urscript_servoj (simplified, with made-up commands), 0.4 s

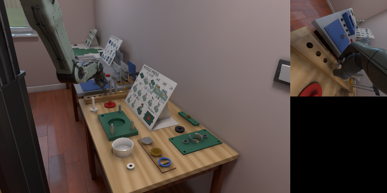R joints -82 21 65 -2 -43 -35, 183 655 836, 40 14 -91, -34 94 0, 16, tips 19 32 148, 20 81 150, 8 52 89, -13 48 79. Torso joints 765. Base. Camera 391 -726 1397, 6 91 -40, 100 -5 3
servoj([-1.4359, 0.3642, 1.1378, -0.0348, -0.7430, -0.6104])
rq_move(220)
set_thumb([0.019, 0.032, 0.148])
set_index([0.020, 0.081, 0.150])
set_middle([0.008, 0.052, 0.089])
set_ring([-0.013, 0.048, 0.079])
set_torso([0.765])
set_base([0.000, 0.000, 0.0000])

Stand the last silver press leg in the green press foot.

servoj([-1.4369, 0.3670, 1.1194, -0.0337, -0.7274, -0.6111])
rq_move(228)
set_thumb([0.019, 0.034, 0.148])
set_index([0.020, 0.076, 0.150])
